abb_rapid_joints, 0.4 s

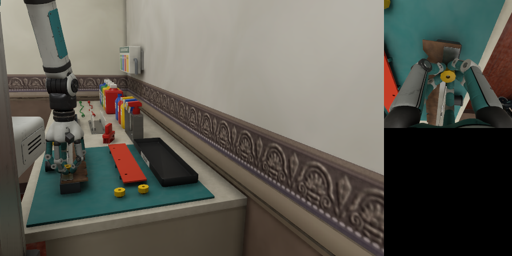R joints 15 25 135 1 20 -71, 409 -89 70, 0 1 -100, 57 82 0, 23, tips 0 -20 146, 17 -11 146, 15 13 146, -6 18 146, -19 -2 145. Torso joints 739. Camera -502 -309 411, 96 -17 -23, -17 -99 3
MoveAbsJ [14.7,25.2,134.8,1.1,20.1,-71.2], vmax, fine, tool0;
g_MoveTo 23.4;
Set_thumb [0.0,-20.1,145.7];
Set_index [16.6,-11.2,146.2];
Set_middle [14.9,12.6,146.4];
Set_ring [-6.3,18.5,145.5];
Set_little [-19.3,-1.5,145.2];
Set_torso [738.9];

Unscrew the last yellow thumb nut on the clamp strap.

MoveAbsJ [14.6,24.9,135.0,0.7,20.1,-120.9], vmax, fine, tool0;
g_MoveTo 8.4;
Set_thumb [0.0,4.1,130.2];
Set_index [-15.6,8.2,120.2];
Set_middle [-8.1,-15.4,120.4];
Set_ring [5.4,-13.3,121.4];
Set_little [13.8,2.0,121.1];
